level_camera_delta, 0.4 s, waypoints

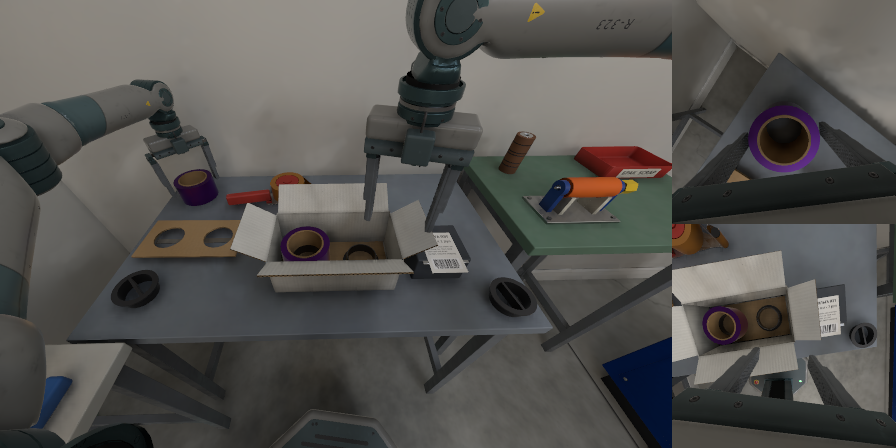R 105 274 296, 0 100 0, 96 0 -28, 88. L -454 453 648, 0 100 0, 69 0 73, 128. Base. Camera 503, 0 70 71, 100 0 0

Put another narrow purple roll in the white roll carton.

R558522493500492500474 L500501499500500500481 B500500500
